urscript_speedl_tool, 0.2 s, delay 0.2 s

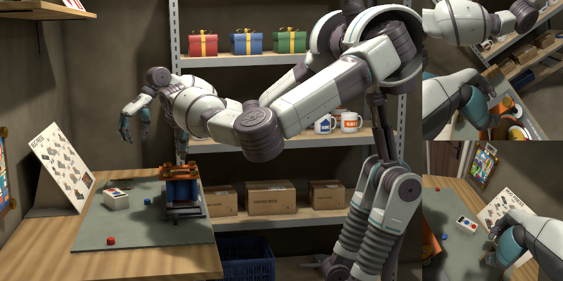R -300 398 1897, 0 100 1, -86 0 -51, 34, tips 21 31 153, 34 85 155, 9 85 155. L -118 438 1803, -1 100 3, 7 3 -100, 44, tips 21 -26 153, 33 -90 155, 9 -91 155. Base. Camera 623, -1 22 98, 100 3 0

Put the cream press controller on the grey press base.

speedl(in_tool([-0.005, -0.002, 0.002, 0.00, 0.00, 0.00]), a=5) # right
rq_move(183) # right
set_thumb([0.000, 0.000, 0.000]) # right
set_index([0.000, 0.000, 0.000]) # right
set_middle([0.000, 0.000, 0.000]) # right
speedl(in_tool([-0.247, 0.023, 0.023, -0.04, -0.02, -0.49]), a=5) # left
rq_move(89) # left
set_thumb([0.000, 0.034, 0.000]) # left
set_index([0.000, -0.036, 0.000]) # left
set_middle([0.000, -0.035, -0.001]) # left
set_base([0.000, 0.000, 0.00])
